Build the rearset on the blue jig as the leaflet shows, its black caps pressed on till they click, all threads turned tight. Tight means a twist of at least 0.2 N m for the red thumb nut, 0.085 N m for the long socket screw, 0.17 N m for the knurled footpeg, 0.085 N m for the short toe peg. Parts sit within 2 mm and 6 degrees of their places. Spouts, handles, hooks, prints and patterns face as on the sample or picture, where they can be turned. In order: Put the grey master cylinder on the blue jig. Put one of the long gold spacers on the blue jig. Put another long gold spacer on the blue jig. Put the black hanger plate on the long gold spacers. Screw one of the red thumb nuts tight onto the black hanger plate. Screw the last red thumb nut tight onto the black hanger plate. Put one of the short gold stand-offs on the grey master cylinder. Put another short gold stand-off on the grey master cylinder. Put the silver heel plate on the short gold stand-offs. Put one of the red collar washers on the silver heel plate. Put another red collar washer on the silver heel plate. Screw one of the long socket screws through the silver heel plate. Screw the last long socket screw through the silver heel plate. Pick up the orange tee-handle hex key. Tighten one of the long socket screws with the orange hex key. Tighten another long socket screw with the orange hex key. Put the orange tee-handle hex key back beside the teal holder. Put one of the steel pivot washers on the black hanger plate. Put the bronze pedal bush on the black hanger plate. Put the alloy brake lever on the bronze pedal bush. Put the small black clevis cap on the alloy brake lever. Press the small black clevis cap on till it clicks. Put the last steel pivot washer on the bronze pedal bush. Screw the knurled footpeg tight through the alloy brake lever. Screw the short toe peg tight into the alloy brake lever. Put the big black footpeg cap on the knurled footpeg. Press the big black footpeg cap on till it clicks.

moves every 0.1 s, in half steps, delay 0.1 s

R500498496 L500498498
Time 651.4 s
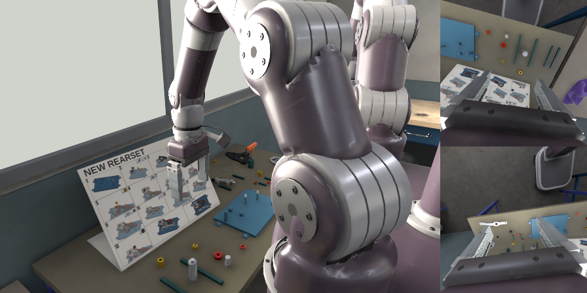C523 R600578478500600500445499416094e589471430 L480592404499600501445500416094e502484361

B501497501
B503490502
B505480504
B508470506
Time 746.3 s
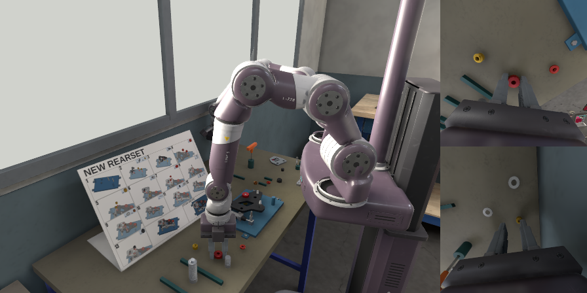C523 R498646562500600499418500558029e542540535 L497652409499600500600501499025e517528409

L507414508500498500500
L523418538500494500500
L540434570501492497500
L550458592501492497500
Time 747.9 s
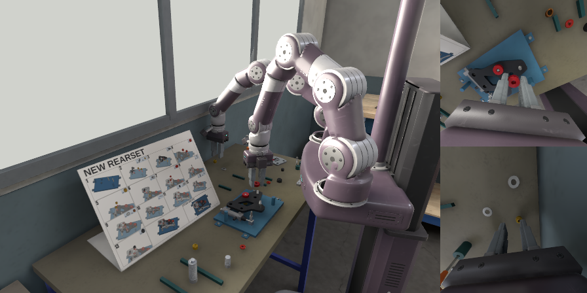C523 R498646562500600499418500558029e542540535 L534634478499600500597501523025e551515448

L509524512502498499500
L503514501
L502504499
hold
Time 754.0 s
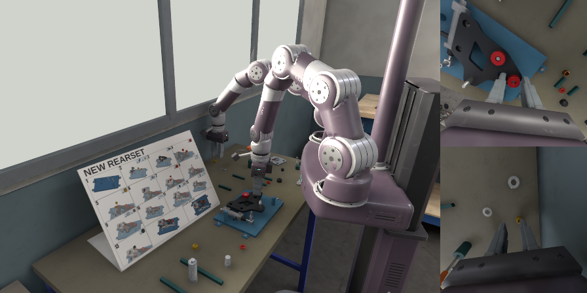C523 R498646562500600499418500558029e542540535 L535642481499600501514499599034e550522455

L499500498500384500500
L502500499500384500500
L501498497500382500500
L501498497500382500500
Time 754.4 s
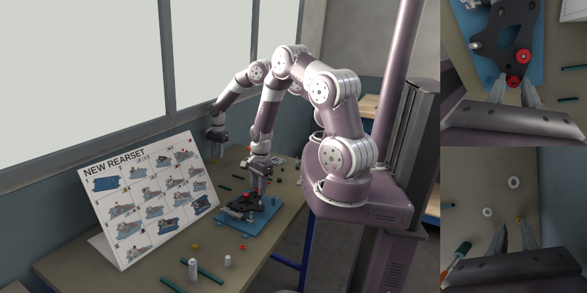C523 R498646562500600499418500558029e542540535 L535643481499600501433499575034e550522455

L501498497500384500500
L501498497500384500500
L501498497500384500500
L501500497500384500500
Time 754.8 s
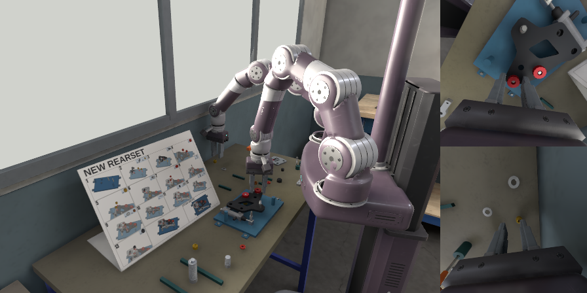C523 R498646562500600499418500558029e542540535 L535642481499600501400499497034e550522455

L502500499500382500500
L502498499500382500500
L501498497502384499500
L501498497502384499500
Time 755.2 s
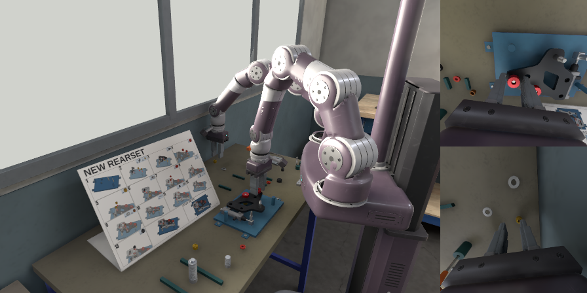C523 R498646562500600499418500558029e542540535 L535643481499600500439500421034e550522455

L501498497500384500500
L501498497500384500500
L501498497500384500500
L501498497500382500500
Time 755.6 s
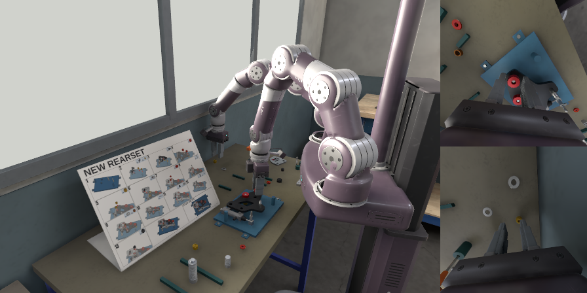C523 R498646562500600499418500558029e542540535 L535642481500600501521501402034e550522455

L502498499500382500500
L502498499500384500500
L501498497500410500466
L501500497501456502500
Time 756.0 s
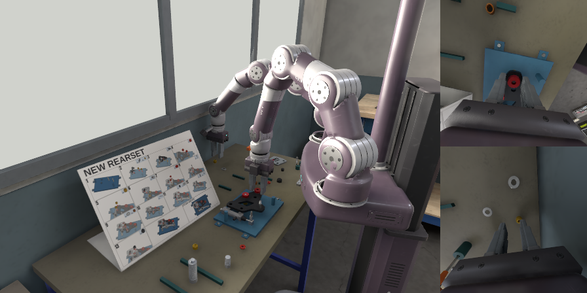C523 R498646562500600499418500558029e542540535 L535642481500600501588500453034e550522455

L501500497501488502500
hold
L501500497500526500500
L501500497500574500500
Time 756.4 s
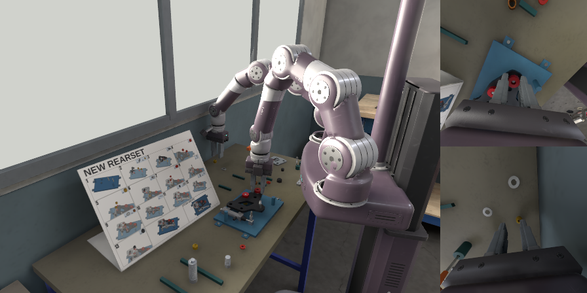C523 R498646562500600499418500558029e542540535 L535642481500600501596501472024e550522455

L501500497500606500500
L501500497500614500500
L501500497500616500500
L501500497500618500500
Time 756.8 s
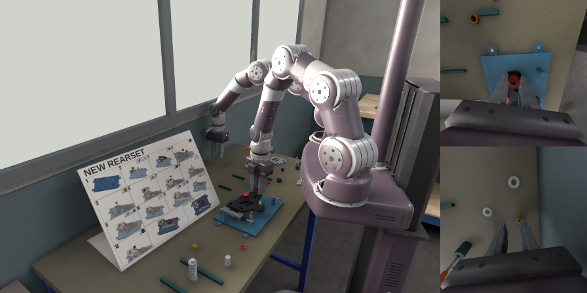C523 R498646562500600499418500558029e542540535 L535642481500600501557501418024e550522455

L501500497500616500500
L501500497500616500500
L501500497500616500500
L501500497500616500500
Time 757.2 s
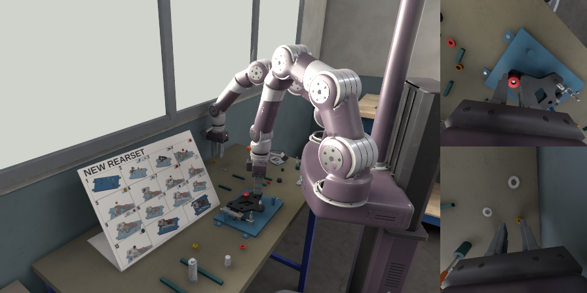C523 R498646562500600499418500558029e542540535 L535642481499600501473500404024e550522455

L501500497500616500500
L501500497500616500500
L501500497500616500500
L501500497500616500500
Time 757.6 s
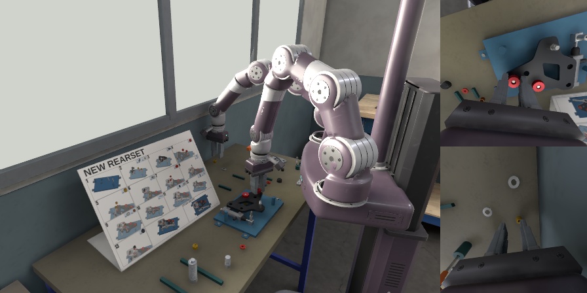C523 R498646562500600499418500558029e542540535 L535642481499600501409500459024e550522455

L501500497500618500500
L501500497500616500500
L501500497500618500500
L501500497500616500500
